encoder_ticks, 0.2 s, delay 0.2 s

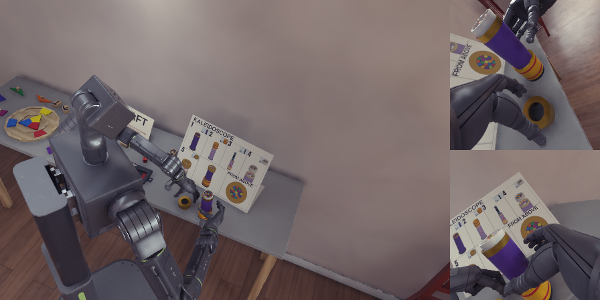R joints 5 36 -44 93 2 8 108, 463 -65 860, 18 95 -25, 98 -18 2, 72, tips 12 -3 105, 18 81 106, 3 81 106, -10 82 102, -23 82 89. L joints 39 35 -78 104 30 -56 33, 421 53 809, -10 9 -99, -76 64 14, 74, tips 12 5 105, 19 -82 105, 5 -81 105, -8 -34 55, -18 -33 50. Torso joints 802. Base. Camera -148 -701 2128, 49 49 -72, 80 -59 14
2103,2453,1551,3101,2067,2135,3273,72,12,-3,105,18,81,106,3,81,106,-10,82,102,-23,82,89,2497,2451,1159,3232,2391,1406,2428,74,12,5,105,19,-82,105,5,-81,105,-8,-34,55,-18,-33,50,802,0,0,2048

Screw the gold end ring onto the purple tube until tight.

2125,2367,1536,3066,2051,2096,3240,59,13,4,105,18,75,106,3,74,106,-10,74,102,-23,65,92,2472,2433,1152,3177,2366,1451,2420,65,12,2,105,19,-76,105,5,-73,105,-8,-34,56,-18,-33,50,802,0,0,2048
